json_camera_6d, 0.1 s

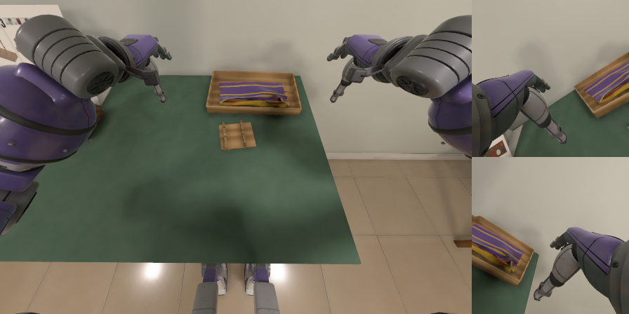R 254 -209 407, 1 9 100, 4 -99 9, 96, tips 15 -12 123, 21 101 126, 4 106 126, -13 106 121. L -186 -210 407, 2 9 100, -4 100 -9, 96, tips 15 12 123, 21 -104 125, 4 -106 125, -13 -107 122. Base. Head 0 60. Camera 451, 0 -50 -87
{"right": {"position": [0.254, -0.209, 0.407], "rotation": [-0.999, -0.036, 0.014, 0.037, -0.995, 0.094], "gripper": 0.096, "thumb": [0.015, -0.012, 0.123], "index": [0.021, 0.101, 0.126], "middle": [0.004, 0.106, 0.126], "ring": [-0.013, 0.106, 0.121]}, "left": {"position": [-0.186, -0.210, 0.407], "rotation": [0.999, 0.037, -0.023, -0.039, 0.995, -0.091], "gripper": 0.096, "thumb": [0.015, 0.012, 0.123], "index": [0.021, -0.104, 0.125], "middle": [0.004, -0.106, 0.125], "ring": [-0.013, -0.107, 0.122]}, "base": [0.000, 0.000, 0.000], "head": [0.000, 1.048]}

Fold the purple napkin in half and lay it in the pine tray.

{"done": true}
